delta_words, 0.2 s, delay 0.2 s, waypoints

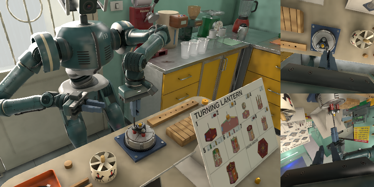R -146 443 648, 97 0 -25, 25 1 97, 22. L -15 473 657, 0 100 1, -84 1 -54, 5. Base. Camera 1456, 0 51 86, 100 -1 0

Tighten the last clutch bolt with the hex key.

R left 1 down 1 near 1 tipaway 0 L left 8 cw 53 tipleft 1 close 5 B501500500
